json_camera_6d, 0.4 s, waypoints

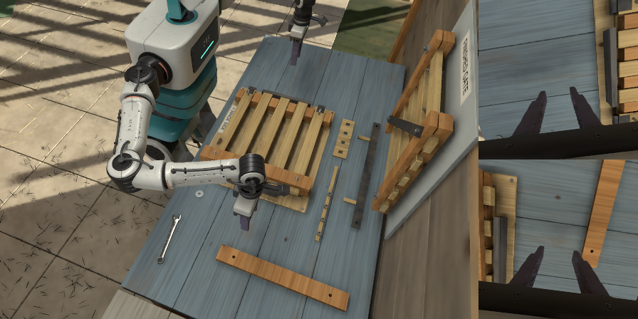R 29 172 1001, 0 57 82, -37 76 -54, 58. L 237 -427 1412, 0 59 81, -37 75 -55, 48. Base. Camera 1023, 0 -58 -81
{"right": {"position": [0.029, 0.172, 1.001], "rotation": [0.931, 0.301, -0.209, -0.366, 0.761, -0.535], "gripper": 0.058}, "left": {"position": [0.237, -0.427, 1.412], "rotation": [0.930, 0.300, -0.212, -0.367, 0.752, -0.547], "gripper": 0.048}, "base": [0.000, 0.000, 0.000]}

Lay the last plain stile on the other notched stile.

{"right": {"position": [0.037, 0.258, 0.934], "rotation": [0.927, 0.305, -0.217, -0.374, 0.754, -0.540], "gripper": 0.058}, "left": {"position": [0.237, -0.427, 1.412], "rotation": [0.930, 0.300, -0.212, -0.367, 0.752, -0.547], "gripper": 0.048}, "base": [0.000, 0.000, 0.000]}
